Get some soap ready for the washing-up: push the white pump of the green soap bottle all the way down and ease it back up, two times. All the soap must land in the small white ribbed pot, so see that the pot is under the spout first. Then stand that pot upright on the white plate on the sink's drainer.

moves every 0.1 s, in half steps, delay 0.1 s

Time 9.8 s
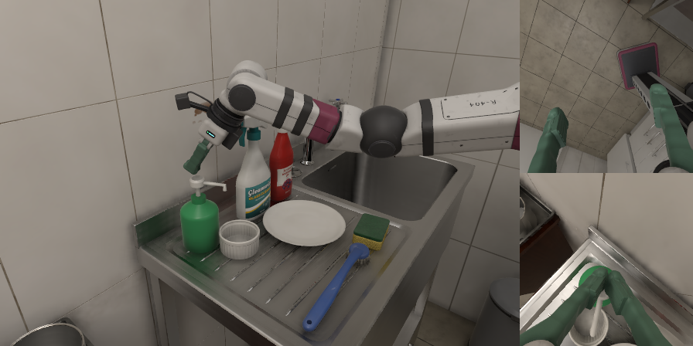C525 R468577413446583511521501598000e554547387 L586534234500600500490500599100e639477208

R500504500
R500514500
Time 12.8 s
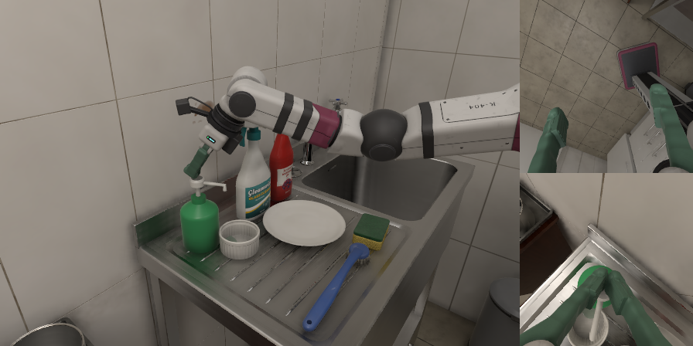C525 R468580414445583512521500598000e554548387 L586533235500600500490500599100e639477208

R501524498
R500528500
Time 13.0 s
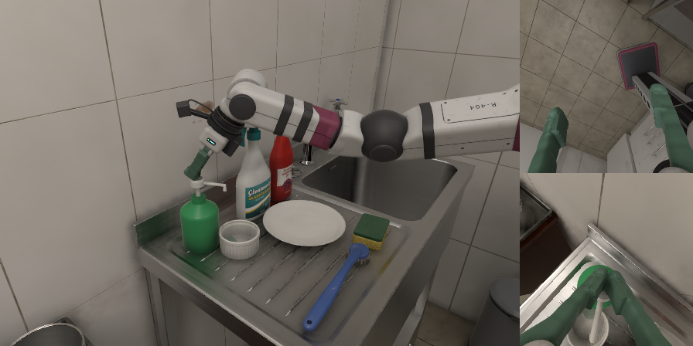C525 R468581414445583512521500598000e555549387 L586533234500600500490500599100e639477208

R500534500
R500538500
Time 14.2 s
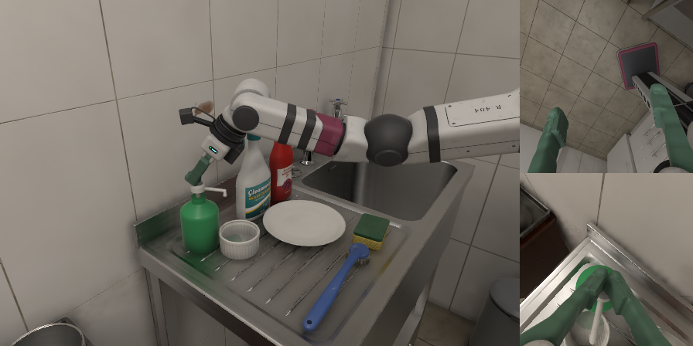C525 R468584413443581513521500598000e555550387 L587533234499600500490500599100e639477208

hold
hold
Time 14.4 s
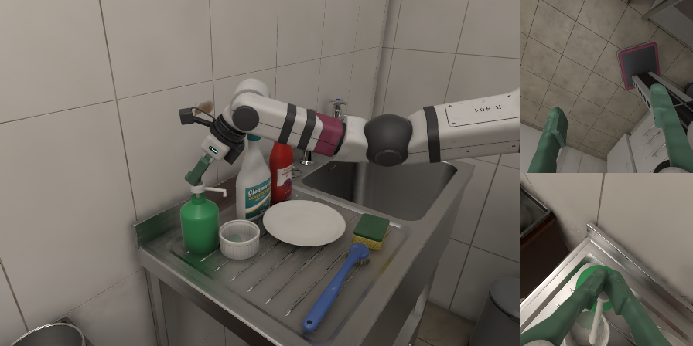C525 R468584413443581513521500598000e555550387 L587533234499600500490500599100e639477208

hold
R500532500
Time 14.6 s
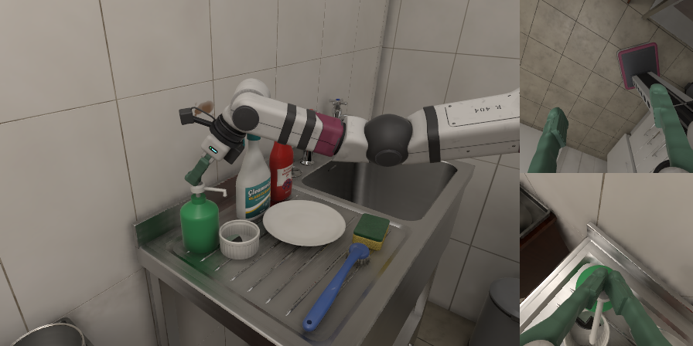C525 R468584413443581513521500598000e555550387 L587533234499600500490500599100e639477208

R500524500
R500516500
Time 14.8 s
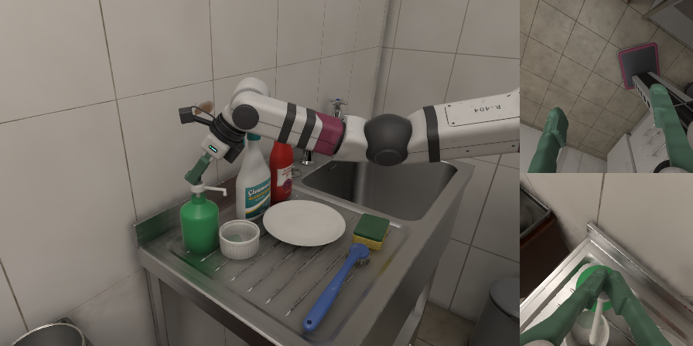C525 R468583414443581513521500598000e555550387 L587533234499600500490500599100e639477208

R500508500
R500500500
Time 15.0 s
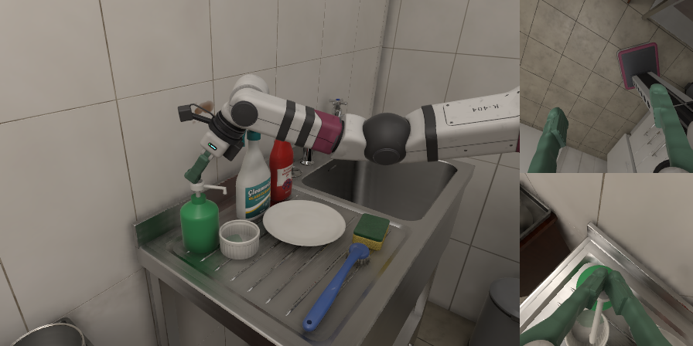C525 R468582414444582512521500598000e555550387 L586533234500600500490500599100e639477208

R501490498
R510482493500500497500
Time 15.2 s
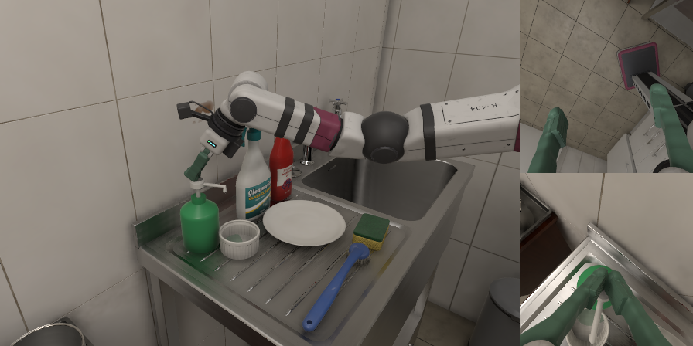C525 R468581413445583512521500598000e555549387 L586533234500600500490500599100e639477208

R526476484500500497530
R551482471498500496500
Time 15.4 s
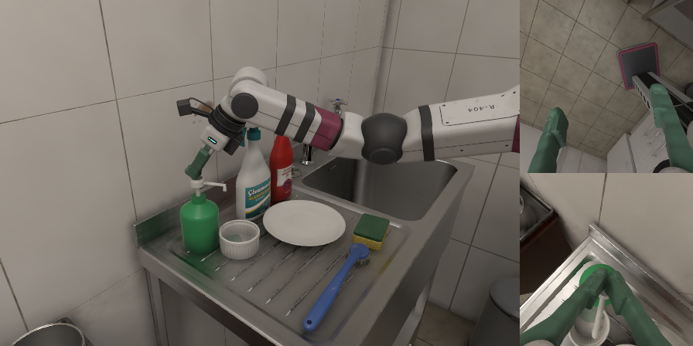C525 R469579412446583512521500598000e555550388 L585533235500600500490500599100e639477208

R575494458499500494500
R586506454499500492500 L503500500
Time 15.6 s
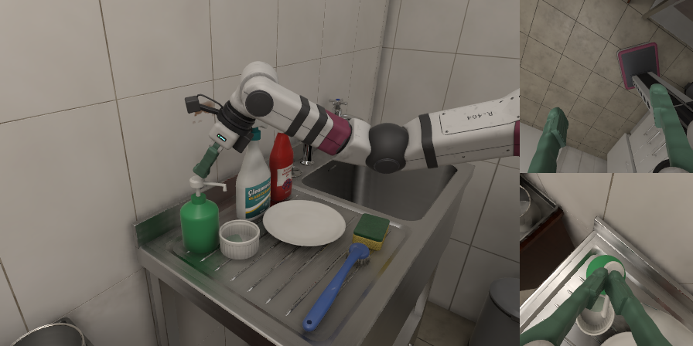C525 R478577407447584512521500598004e561559392 L585533234500600500490500599100e639477208

R585520451497500490500
R572546456497500490500
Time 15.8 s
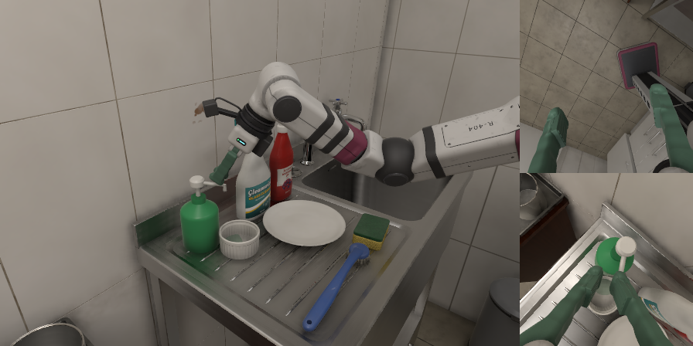C525 R487579402450586512522499598020e566566393 L586533235500600500490500599100e639477208

R555572466497498490500
R533590479497498490500
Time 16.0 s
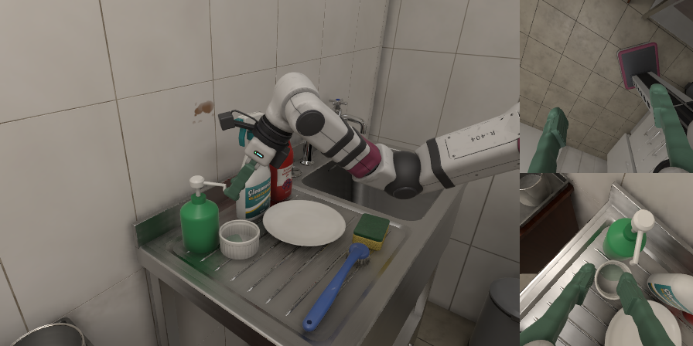C525 R494586398452587511521500598036e571572393 L586533234500600500490500599100e639477208

R516596492497500490500
R507584498498500493500
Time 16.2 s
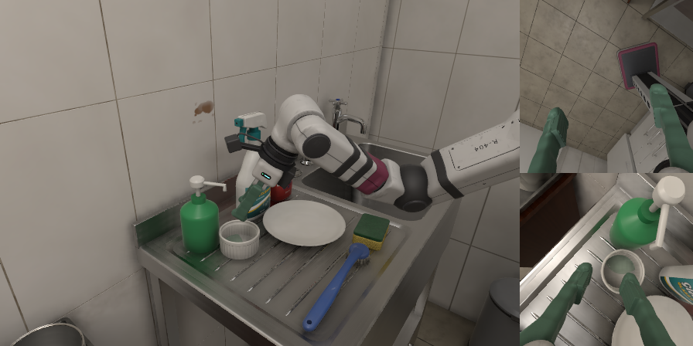C525 R495596397455589510521500598036e574577390 L586533234500600500490500599100e639477208

R503564500499500494500
R501534498
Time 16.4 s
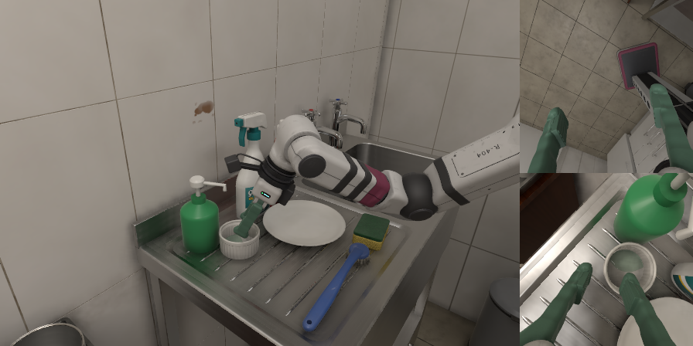C525 R496604397457590509521500598036e576579389 L586533235500600500490500599100e639477208

R503512500
hold
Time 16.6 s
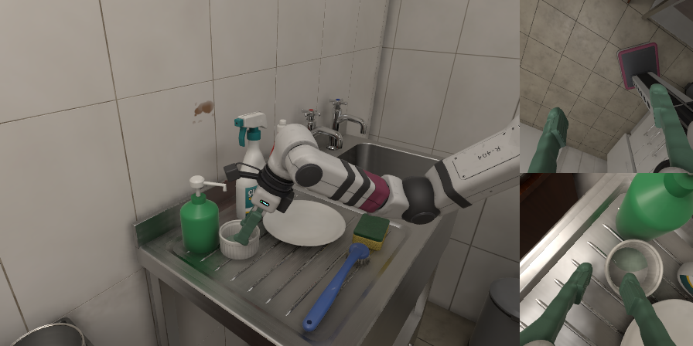C525 R496605397457590510521500598036e576580388 L586533234500600500490500599100e639477208

hold
R490516503
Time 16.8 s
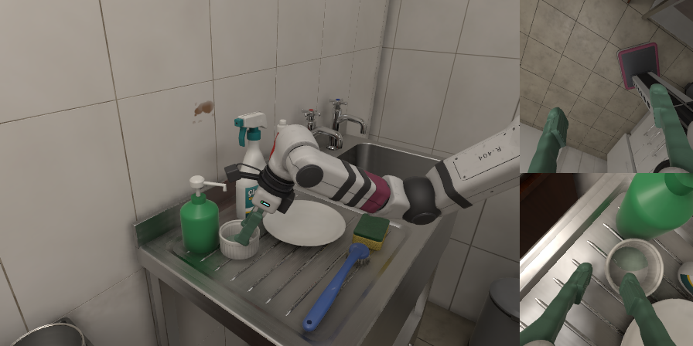C525 R496605397457590510521500598036e576580388 L586533234500600500490500599100e639477208

R482534504
R478542503
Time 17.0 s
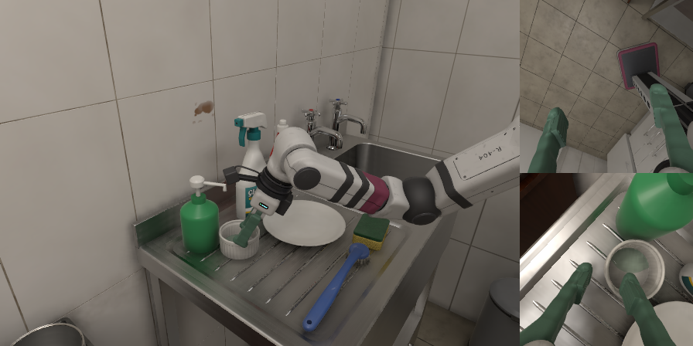C525 R494609398457590509521500598036e575580387 L586533234500600500490500599100e639477208

R480542503500500500488
R483534503
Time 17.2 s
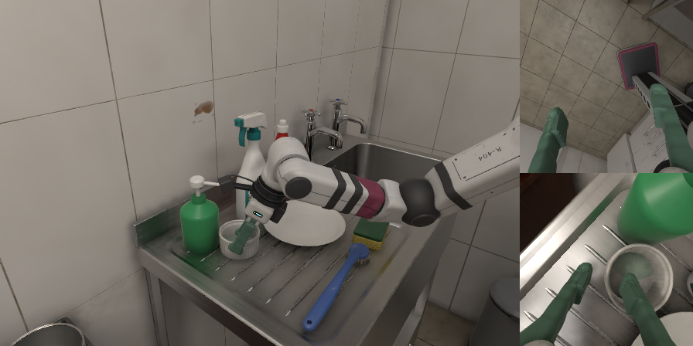C525 R492613398458590509521500598036e575579386 L586533234500600500490500599100e639477208

R488526503
R494514501
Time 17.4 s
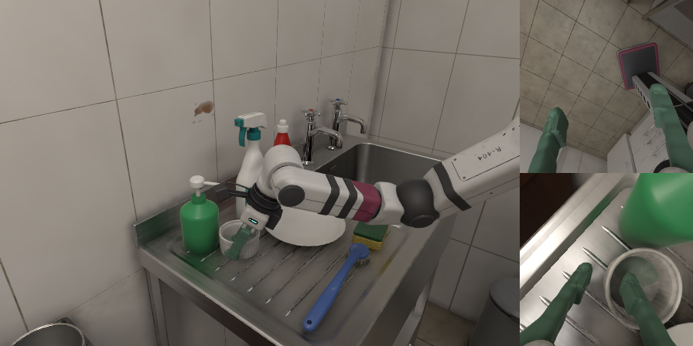C525 R490617398458590509521500598036e573579385 L586533234500600500490500599100e639477208

R498504499
R500500500
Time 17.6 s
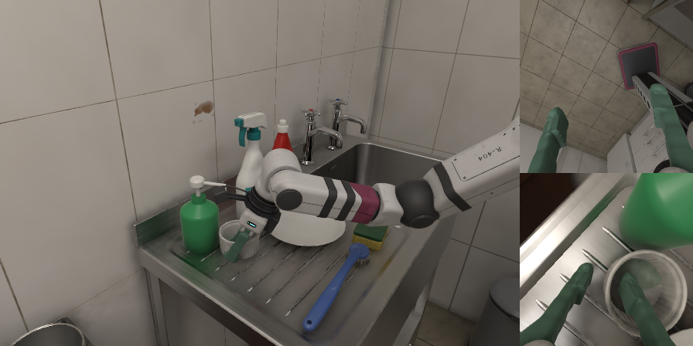C525 R490617398457590509521500598027e573579384 L586533234500600500490500599100e639477208

R500500500500500500473
hold
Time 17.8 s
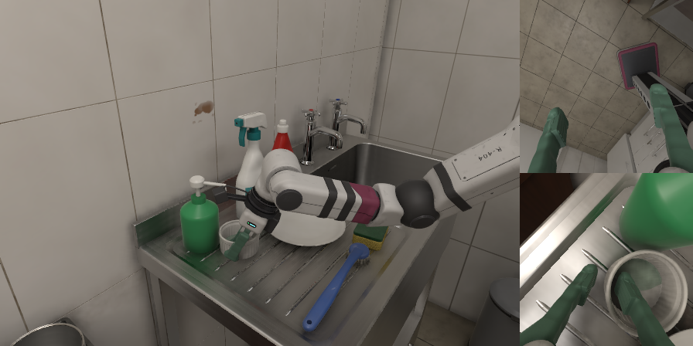C525 R490617398457590509521500598023e573579384 L586533234500600500490500599100e639477208

hold
hold
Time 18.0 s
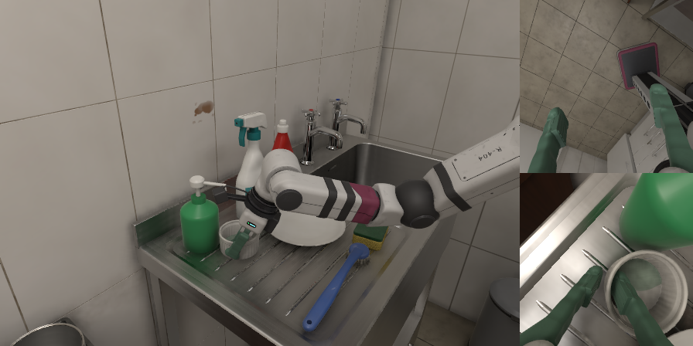C525 R490618398457590509521500598008e573579384 L586533234500600500490500599100e639477208

hold
hold
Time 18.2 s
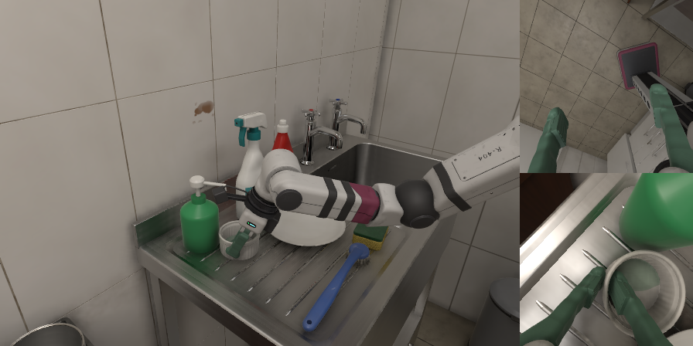C525 R490618398457590509521500598005e573579384 L586533234500600500490500599100e639477208

R502496501
R507480500
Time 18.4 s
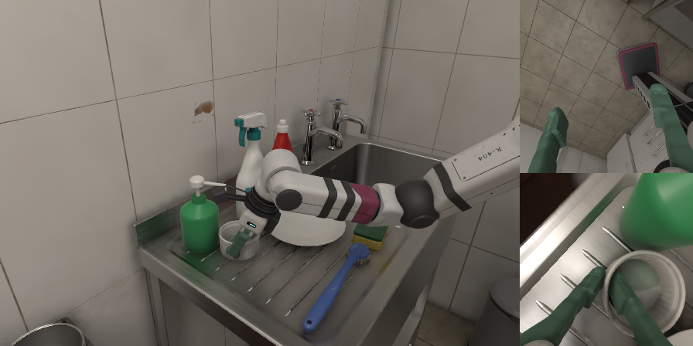C525 R490617398457590509521500598005e573579384 L586533234500600500490500599100e639477208

R512462497
R515456496
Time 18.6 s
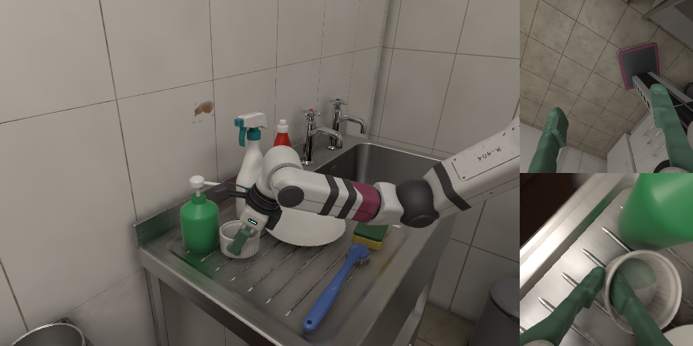C525 R491615398457590509521500598005e574579385 L585533234500600500490500599100e639477208

R514458498
R508474499
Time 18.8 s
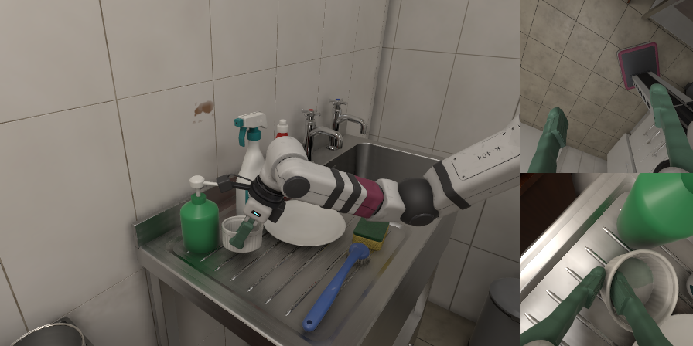C525 R492610398457590509521500598005e574579386 L585533235500600500490500599100e639477208

R501490498
hold
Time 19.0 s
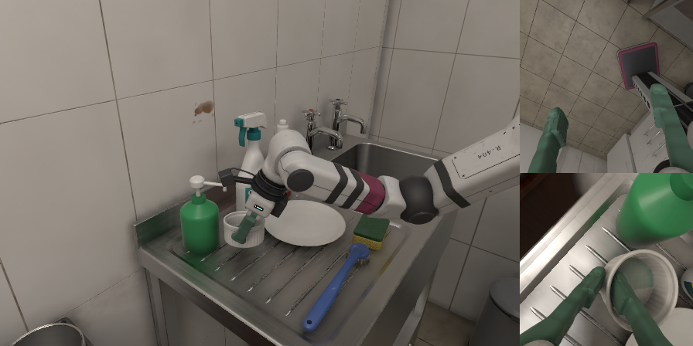C525 R493608398457590509521500598005e574579387 L586533234500600500490500599100e639477208

hold
hold
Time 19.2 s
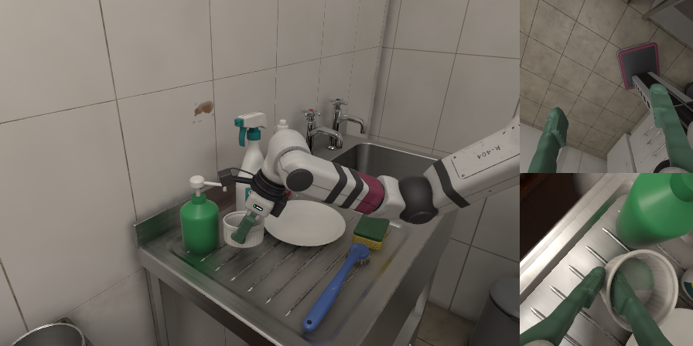C525 R493608398458590509521500598005e574579387 L585533235500600500490500599100e639477208

hold
hold
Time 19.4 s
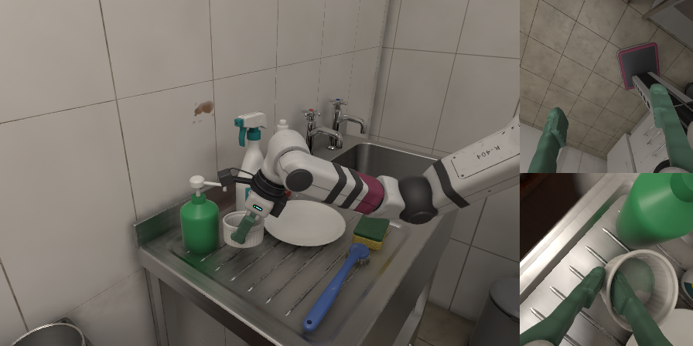C525 R493608398458590509521500598005e574579387 L585533235500600500490500599100e639477208

hold
hold
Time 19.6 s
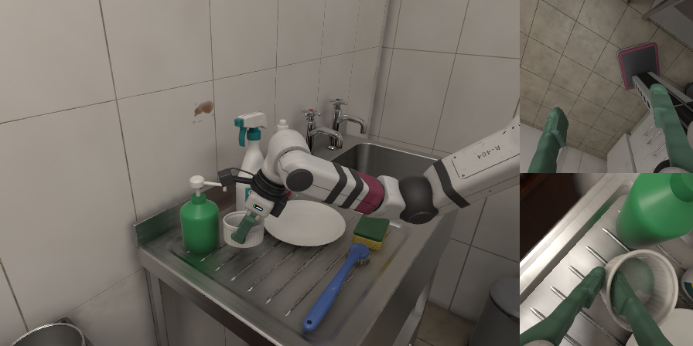C525 R493608397457590509521500598005e574579387 L586533234500600500490500599100e639477208

hold
hold
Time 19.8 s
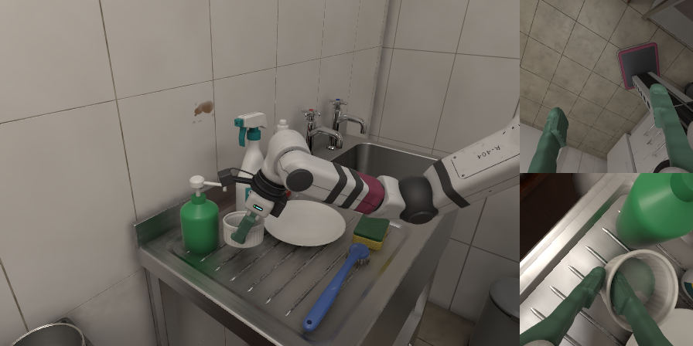C525 R493608397457590509521500598005e574579387 L585533235500600500490500599100e639477208

R502498501
hold
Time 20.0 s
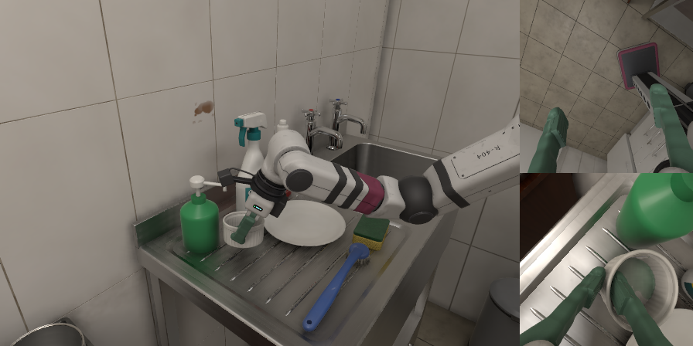C525 R493608397457590509521500598005e574579387 L585533235500600500490500599100e639477208

hold
hold
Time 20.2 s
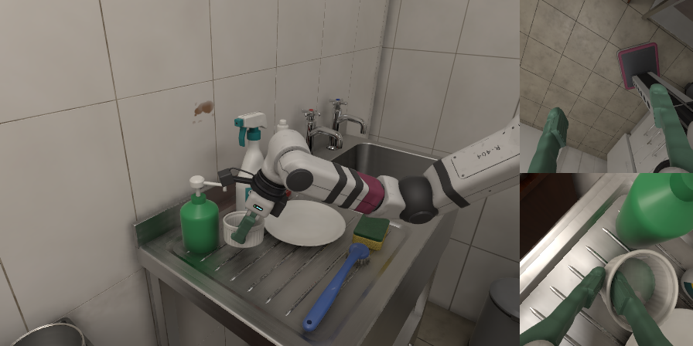C525 R493608398457590509521500598005e574579387 L586533235500600500490500599100e639477208

hold
hold
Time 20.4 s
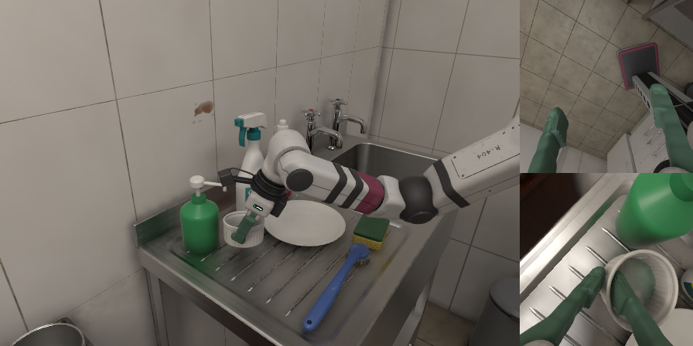C525 R493608398457590509521500598005e574579387 L585533235500600500490500599100e639477208

hold
hold
